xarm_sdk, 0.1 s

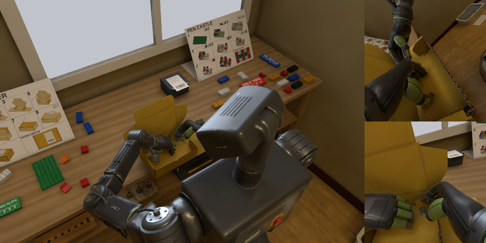R 515 -116 55, 26 70 -66, 94 -33 1, 14, tips 15 32 124, 21 61 125, 4 62 125, -12 63 122, -28 64 109. L 480 -23 17, 7 -1 -100, 0 100 -1, 54, tips 15 -12 124, 21 -80 125, 4 -81 125, -13 -81 122, -27 -84 109. Base. Camera -212 334 1082, 57 -37 -73, -55 -84 0
right.set_servo_cartesian([514.9, -116.2, 54.7, 179.3, -48.5, 71.0])
right.set_gripper_position(124)
right.move_thumb(15.0, 32.0, 123.9)
right.move_index(20.7, 60.6, 125.0)
right.move_middle(4.1, 61.5, 125.3)
right.move_ring(-12.3, 62.6, 121.6)
right.move_little(-27.6, 64.3, 109.3)
left.set_servo_cartesian([479.7, -22.7, 17.5, -179.3, 4.0, -180.0])
left.set_gripper_position(476)
left.move_thumb(15.5, -11.6, 123.9)
left.move_index(21.0, -79.8, 125.1)
left.move_middle(4.3, -81.0, 125.0)
left.move_ring(-12.7, -81.4, 121.8)
left.move_little(-27.1, -84.2, 109.2)
base.move(0.0, 0.0, 0.0)

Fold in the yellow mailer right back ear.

right.set_servo_cartesian([518.2, -113.9, 59.0, 179.4, -48.4, 70.0])
right.set_gripper_position(134)
right.move_thumb(15.0, 31.7, 124.0)
right.move_index(20.8, 62.2, 125.1)
right.move_middle(4.2, 61.7, 125.4)
right.move_ring(-12.3, 63.1, 121.6)
right.move_little(-27.4, 64.7, 109.3)
left.set_servo_cartesian([478.5, -21.3, 9.4, -179.0, 3.8, -180.0])
left.set_gripper_position(463)
left.move_thumb(15.4, -13.6, 124.2)
left.move_index(21.1, -80.2, 124.9)
left.move_middle(4.4, -80.3, 125.0)
left.move_ring(-12.6, -81.6, 121.8)
base.move(0.2, 0.0, 0.0)
